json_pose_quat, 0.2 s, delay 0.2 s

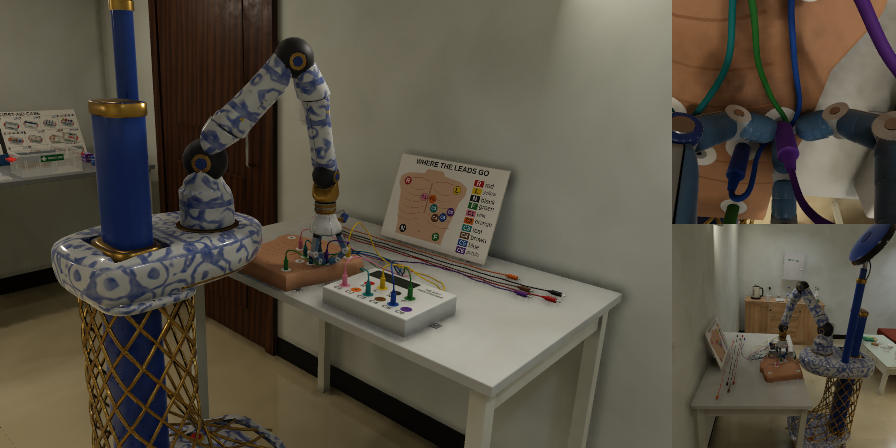R 337 -155 50, 0 -1 -100, -38 -92 1, 11, tips 0 -14 132, 16 9 132, -6 4 133. Base. Camera -760 -1255 614, 69 67 -28, 70 -71 3
{"arm": {"position": [0.337, -0.155, 0.050], "rotation": [0.006, 0.981, -0.196, -0.001], "gripper": 0.011, "thumb": [0.000, -0.014, 0.132], "index": [0.016, 0.009, 0.132], "middle": [-0.006, 0.004, 0.133]}, "base": [0.000, 0.000, 0.000]}

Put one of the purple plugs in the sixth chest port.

{"arm": {"position": [0.338, -0.156, 0.047], "gripper": 0.002, "thumb": [0.000, 0.004, 0.119], "index": [-0.007, -0.004, 0.113], "middle": [0.014, -0.008, 0.111]}}
